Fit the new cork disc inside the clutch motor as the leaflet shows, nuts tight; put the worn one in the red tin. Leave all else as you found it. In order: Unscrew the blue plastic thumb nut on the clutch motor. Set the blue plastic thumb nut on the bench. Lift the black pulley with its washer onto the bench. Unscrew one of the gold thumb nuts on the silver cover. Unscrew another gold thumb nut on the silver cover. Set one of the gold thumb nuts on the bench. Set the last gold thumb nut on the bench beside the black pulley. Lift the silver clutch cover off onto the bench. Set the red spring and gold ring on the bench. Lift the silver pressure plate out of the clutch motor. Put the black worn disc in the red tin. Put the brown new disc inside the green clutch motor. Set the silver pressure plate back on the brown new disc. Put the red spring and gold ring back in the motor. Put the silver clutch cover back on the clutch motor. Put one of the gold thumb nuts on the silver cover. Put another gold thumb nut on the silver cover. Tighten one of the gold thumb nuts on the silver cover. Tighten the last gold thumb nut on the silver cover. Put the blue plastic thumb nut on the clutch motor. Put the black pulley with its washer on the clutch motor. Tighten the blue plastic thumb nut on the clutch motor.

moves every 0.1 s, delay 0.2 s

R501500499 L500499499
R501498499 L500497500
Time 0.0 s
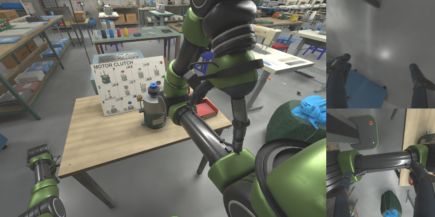C542 R527555299500600500463500593126t500425646i512574647m488574647e509578344 L334706337468588536530545416126t500575645i512426647m488426647e401636266 E478542

R501495499e500497500 L500494500e499494501
R501490499e500492500 L501489500e499489501
R501485499e500487500 L501483499e500483501
R501479499e500482500 L501478499e499477501
R501474499e500477500 L501473499e499474501
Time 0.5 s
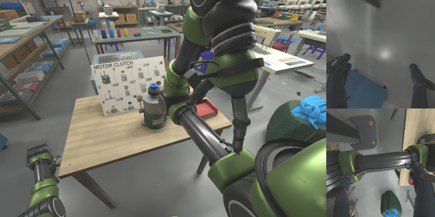C542 R527554299500600500463500593126t500425646i512574647m488574647e509578344 L334706337468588536530545416126t500575645i512426647m488426647e401636266 E478542

R501469499e500471500 L501469499e500473501
R501468499e500470501 L501467499e500473501
R501470499e500472500 L501469499e499472501
R501471499e500473500 L500470500e499471501
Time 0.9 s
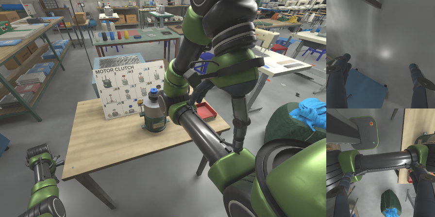C542 R527554299500600500463500593126t500425646i512574647m488574647e509578344 L334706337468588536530545416126t500575645i512426647m488426647e401636266 E478542

R501473499e500475500 L500472500e499471502
R501473499e500475500 L500472500e499472501
R501474499e500476500 L501473499e499473501
R501475499e501477500 L501474499e499472501
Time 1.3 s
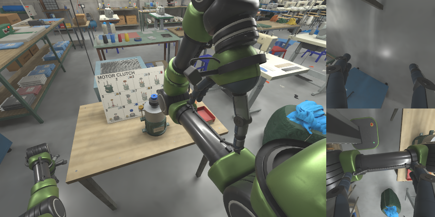C542 R527553299500600500463500593126t500425646i512574647m488574647e509577344 L334705337468588536530545416126t500575645i512426647m488426647e401636266 E478542

R501474499e501476500 L501473499e499472501
R501474499e501476500 L501473499e499471502
R501472499e500474500 L500471500e499471502
R501473499e500475500 L501472500e499472502
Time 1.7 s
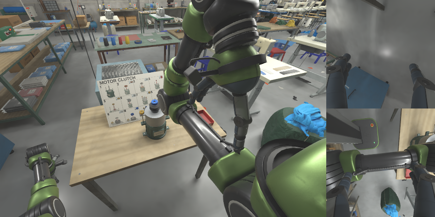C542 R527553299500600500463500593126t500425646i512574647m488574647e509577344 L334705337468588535530545416126t500575645i512426647m488426647e401636265 E478542

R501474499e500476500 L500473500e499472502
R501475499e500477500 L501474499e499473501
R501475499e501478500 L501474499e499472501
R501474499e501476500 L501473499e499472501
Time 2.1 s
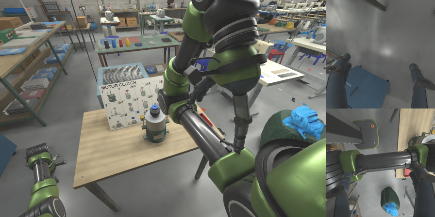C542 R527553299500600500463500593126t500425646i512574647m488574647e509576344 L334704337468588535530545416126t500575645i512426647m488426647e401636265 E478542

R501473499e500475500 L501472499e499472501
R501472499e500475500 L501472499e499472501
R501473499e500475500 L501472499e499471502
R501473499e501475500 L500472499e499470502
